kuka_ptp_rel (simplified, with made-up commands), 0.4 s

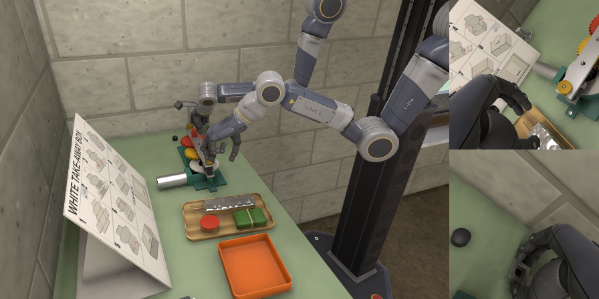R joints 25 17 -2 71 -36 -78 79, 419 -472 15, 0 0 -100, -13 -99 0, 27, tips 15 26 124, 24 68 125, 6 67 125, -10 42 56, -22 42 51. L joints -34 27 5 85 0 -75 -5, 507 -60 155, 0 0 -100, -84 54 0, 36, tips 15 -21 124, 24 -72 126, 7 -72 125, -10 -40 66, -22 -39 59. Torso joints 690. Base. Camera 820 583 601, -38 -77 -51, -90 44 1

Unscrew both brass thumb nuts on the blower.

R: PTP_REL {A1 0.00, A2 -0.09, A3 -0.01, A4 0.23, A5 0.01, A6 -0.12, A7 -0.07}
R: GRIP(39.8)
R: SET_thumb({thumb_x 0.9, thumb_y -6.3, thumb_z -0.1})
R: SET_index({index_x -0.1, index_y 3.5, index_z 0.1})
R: SET_middle({middle_x 0.0, middle_y 5.4, middle_z 0.1})
R: SET_ring({ring_x 0.1, ring_y -1.3, ring_z 5.9})
R: SET_little({little_x -0.4, little_y -1.0, little_z 4.1})
L: PTP_REL {A1 -0.03, A2 -0.03, A3 -0.01, A4 -0.03, A5 -0.01, A6 0.06, A7 0.03}
